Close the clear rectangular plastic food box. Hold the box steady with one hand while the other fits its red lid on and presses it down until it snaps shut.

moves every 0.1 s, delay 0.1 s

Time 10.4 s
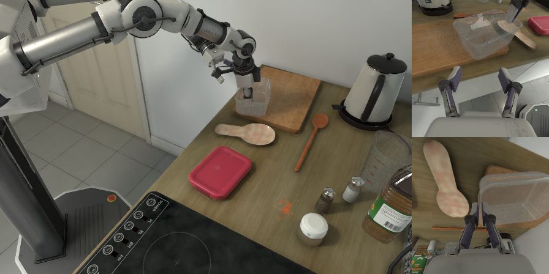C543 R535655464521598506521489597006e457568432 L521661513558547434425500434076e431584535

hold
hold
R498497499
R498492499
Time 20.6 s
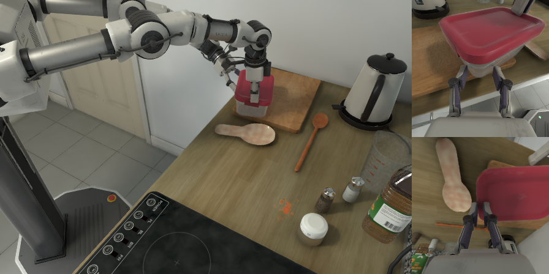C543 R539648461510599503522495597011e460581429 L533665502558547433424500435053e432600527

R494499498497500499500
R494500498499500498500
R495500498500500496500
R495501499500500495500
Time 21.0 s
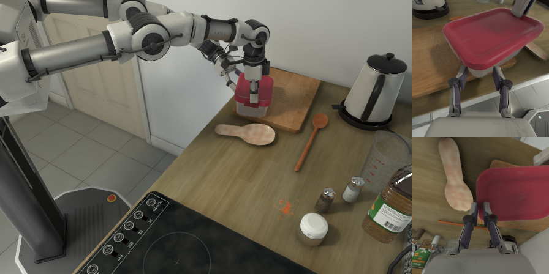C543 R538649461511599498522499597011e460581431 L533665501557547433424500435053e432600527

R496501499499499496500
R498500499499499497500
R498500499
hold
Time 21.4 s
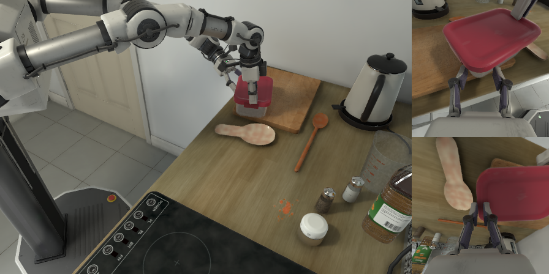C543 R538650461517599497522499598011e458574432 L533665501557547433424500435053e432600527

hold
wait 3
R498499499
hold
hold
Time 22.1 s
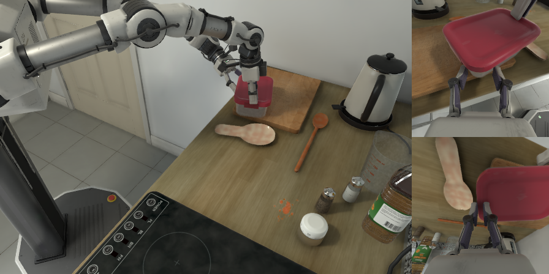C543 R538650461517599497521499598011e458574432 L533665501557547433424500435053e432600527

hold
R497499499500500500511
hold
hold
hold
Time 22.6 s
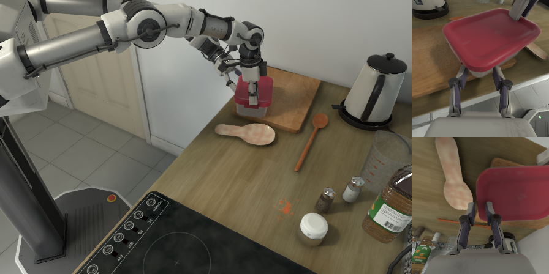C543 R538650461517599497521499598022e458574432 L533665501557547433424500435053e432600527

R497498500
R498495500500500499500
R498492505502500498500
R500489514505500496500
R502490525507499493478
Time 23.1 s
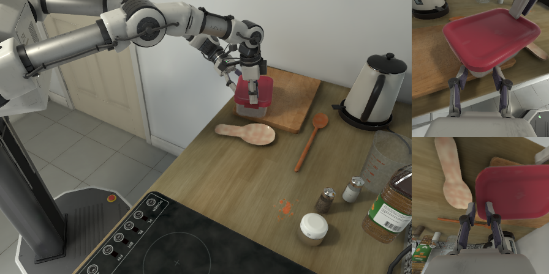C543 R538649462518598498521499598022e458573432 L533665501557547433424500435053e432600527

R503494535510498491500
R504499538511498490500
R503502534510498491500
R502506523508499494500
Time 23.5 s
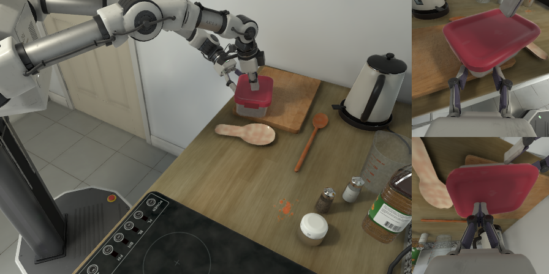C543 R540646476529595511518483597000e456572436 L533665501557547433424500435053e432600527

R500509512 L497498498
R499511503502500498500 L498498497500500500497
R498510500 L498498497
R497509499
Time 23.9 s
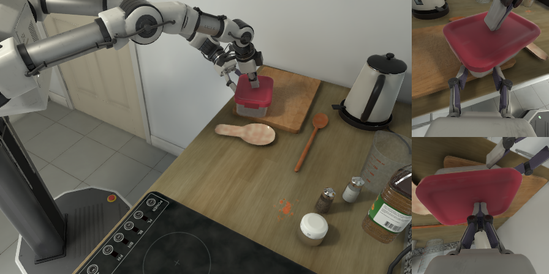C543 R542650483534592518517476596000e455575438 L533665501557547433424500435053e432601527

R497512499
R497515499 L498499497
R497518499
R497520499
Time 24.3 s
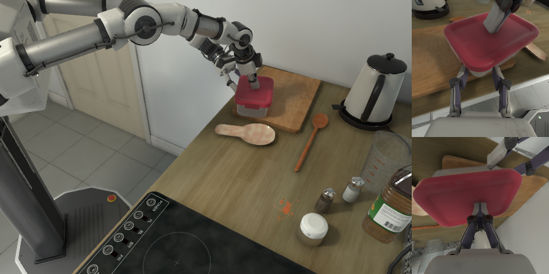C543 R542650483536591518516475595000e455576438 L533664501558547433425500434051e432602527

R497521499
hold
R497522499
hold
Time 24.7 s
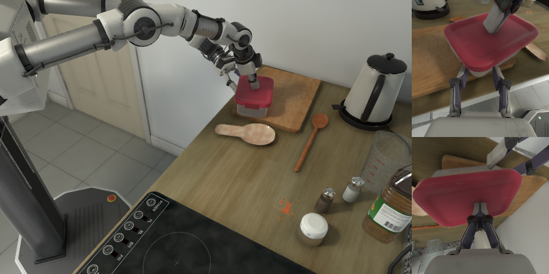C543 R542651483537591519516474595000e456576438 L532664501558547433425500434051e432602527

hold
R497517499 L498500499500501500540
R497512498 L498500500500501500540
R497503497500499503500 L498499499500501500540
R496494493502499503520 L498498500500500500535
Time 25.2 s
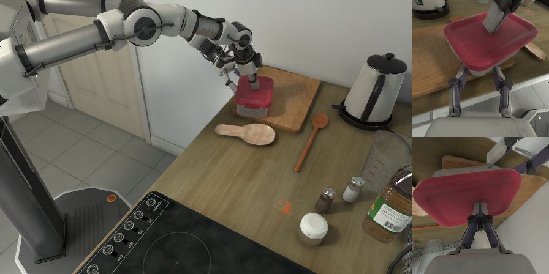C543 R542651483536591519516474595000e456576438 L532664501558547433424500435062e432602527

R493489483505498505500 L494497502
R490487473509498507500 L489495506
R488491463513497510500 L484491512
R488498458515496513500 L480491517
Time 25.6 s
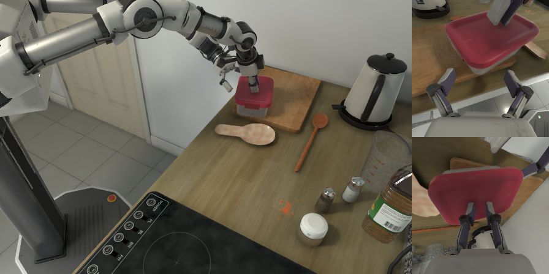C543 R540648477529592526516468593026e456567433 L531664503558547433424500434096e433597528

R490504462514496512500 L479492521
R492507472511497509500 L481494520
R494509483506498506500 L484495517
R496510492503499503500 L488496510
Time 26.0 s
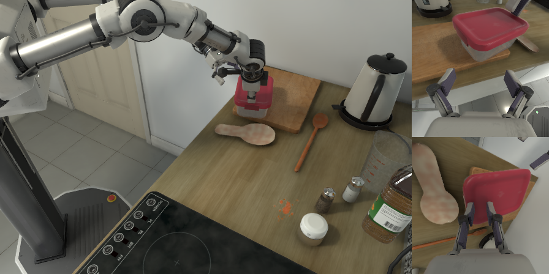C543 R536648462513588545518453586026e461564418 L524661511558547433425500434096e431586533

R498510497 L494497505
R498510500500500501474 L498500502
hold
hold
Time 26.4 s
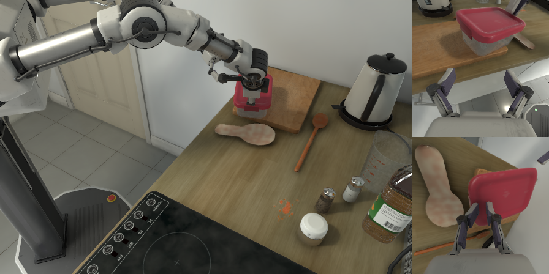C543 R536651459511587548518451585017e462566416 L521660514558547433424500434096e431583535

hold
hold
hold
hold
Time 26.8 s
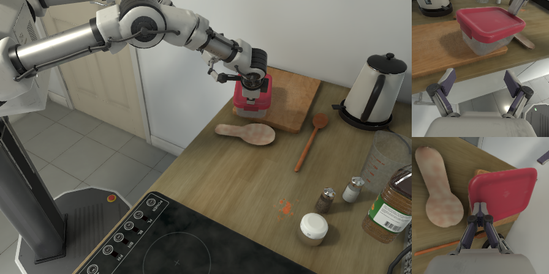C543 R535650459511587548518451585000e462566416 L521660514558547433424500435096e431583535

hold
hold
hold
L502500500
L503501500
